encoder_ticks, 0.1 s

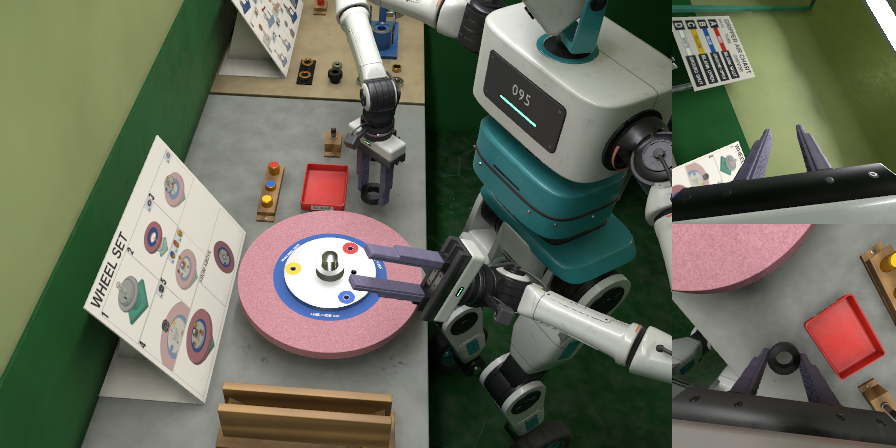R joints 99 63 -123 139 -107 70 63, 287 -238 49, 0 1 -100, 25 -97 0, 55. L joints 49 61 -76 126 -64 -58 17, 549 183 362, 87 -23 43, -45 -4 89, 45. Torso joints 375. Base. Camera 881 729 1102, -32 -62 -71, -89 46 1
3172,2762,651,3625,836,2849,2763,55,2610,2741,1184,3487,1324,1387,2241,45,375,0,0,2048

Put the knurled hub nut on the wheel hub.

3227,2739,693,3599,935,2880,2487,45,2609,2741,1184,3487,1324,1387,2242,45,375,0,0,2048
